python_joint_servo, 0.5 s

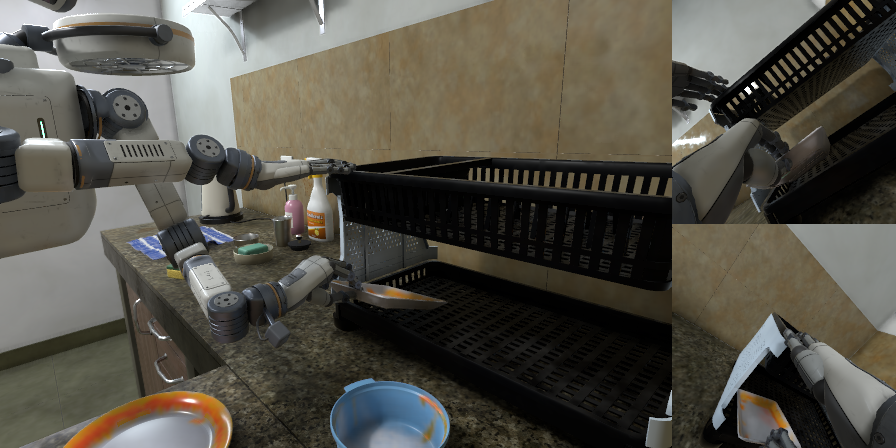R joints 76 -22 -93 65 -143 22 -137, 368 383 267, 16 52 -84, 25 80 55, 30, tips 55 104 74, 27 144 96, 5 153 102, -18 146 96, -40 123 85. L joints 16 12 -22 70 -76 -94 99, 460 377 122, 19 81 -55, -13 -53 -84, 0, tips 16 -47 122, 22 -59 126, 5 -57 125, -10 -43 56, -22 -41 51. Torso joints 822. Camera 904 -139 414, -66 72 -23, 74 67 -5
right.servo_j([1.319, -0.389, -1.618, 1.128, -2.501, 0.391, -2.390])
right.gripper.move(0.030)
right.move_thumb(0.055, 0.104, 0.074)
right.move_index(0.027, 0.144, 0.096)
right.move_middle(0.005, 0.153, 0.102)
right.move_ring(-0.018, 0.146, 0.096)
right.move_little(-0.040, 0.123, 0.085)
left.servo_j([0.278, 0.205, -0.391, 1.215, -1.332, -1.634, 1.727])
left.gripper.move(0.000)
left.move_thumb(0.016, -0.047, 0.122)
left.move_index(0.022, -0.059, 0.126)
left.move_middle(0.005, -0.057, 0.125)
left.move_ring(-0.010, -0.043, 0.056)
left.move_little(-0.022, -0.041, 0.051)
torso.move(0.822)

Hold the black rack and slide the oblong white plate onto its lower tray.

right.servo_j([1.331, -0.395, -1.634, 1.117, -2.468, 0.388, -2.400])
right.gripper.move(0.027)
right.move_thumb(0.056, 0.104, 0.074)
right.move_index(0.027, 0.140, 0.101)
right.move_ring(-0.017, 0.142, 0.100)
left.servo_j([0.381, 0.316, -0.298, 0.964, -1.220, -1.405, 1.868])
left.move_thumb(0.023, -0.079, 0.103)
left.move_index(0.019, -0.033, 0.113)
left.move_middle(0.005, -0.036, 0.111)
left.move_ring(-0.010, -0.043, 0.057)
